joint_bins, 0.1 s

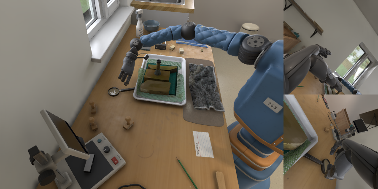R joints 76 84 -79 61 146 -51 -107, 537 -653 69, 41 -16 -90, 61 78 14, 18, tips 17 23 107, 26 70 109, 6 44 75, -13 40 67. L joints 30 83 -16 133 15 27 157, 403 173 387, -30 -95 9, -92 26 -28, 96, tips 17 13 122, 29 -106 123, 6 -107 125, -18 -107 121. Torso joints 237. Camera 878 -19 705, -42 -55 -72, -81 58 2

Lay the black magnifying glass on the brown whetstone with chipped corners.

126 124 128 123 130 125 123 47 128 128 128 128 128 128 128 128 128 128 128 128 128 128 128 128 128 128 128 255 128 128 128 128 128 128 128 128 128 128 128 128 128
